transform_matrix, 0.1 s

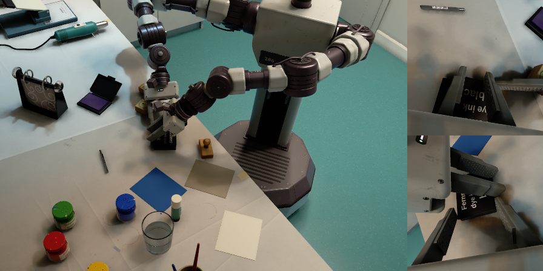R 499 -306 781, 69 39 -61, 39 -91 -14, 69. L 557 -335 779, 27 -63 -73, -92 -40 0, 30. Camera 1373 65 1755, -66 -18 -73, -33 94 7
right matrix: 0.610 0.392 0.688 0.499 0.141 -0.909 0.393 -0.306 0.780 -0.143 -0.610 0.781; gripper: 0.069
left matrix: 0.291 -0.919 0.267 0.557 -0.671 -0.395 -0.628 -0.335 0.682 0.003 -0.731 0.779; gripper: 0.030

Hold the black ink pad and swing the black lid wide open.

right matrix: 0.611 0.392 0.688 0.499 0.140 -0.909 0.394 -0.305 0.779 -0.144 -0.610 0.781; gripper: 0.060
left matrix: 0.291 -0.917 0.273 0.558 -0.668 -0.398 -0.628 -0.336 0.685 0.000 -0.729 0.778; gripper: 0.021
